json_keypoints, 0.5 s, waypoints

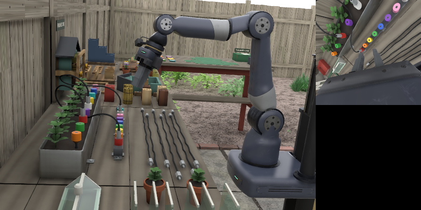R 567 57 219, 36 14 -92, -50 -81 -32, 29. Base. Camera 626 1259 472, -11 -96 -26, -99 9 7
{"arm": {"points": [523.5, 40.3, 329.5, 578.9, 76.6, 226.5, 554.3, 36.9, 211.0]}, "base": [0.0, 0.0, 0.000]}

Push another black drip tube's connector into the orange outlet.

{"arm": {"points": [517.0, 66.7, 277.5, 551.3, 125.5, 175.7, 509.8, 103.5, 160.9]}, "base": [-0.1, -0.2, 0.000]}
